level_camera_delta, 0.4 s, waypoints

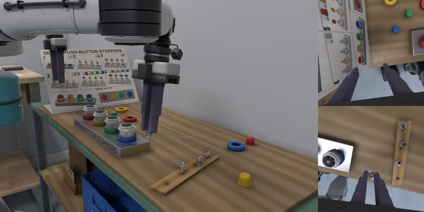R -24 229 685, -11 99 -11, 67 -1 -74, 17. L -418 179 1163, 0 100 0, 59 0 -81, 67. Base. Camera 344, 0 25 97, 100 0 0

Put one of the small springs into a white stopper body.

R447478580502500499483 L500499500500501499500 B500500500
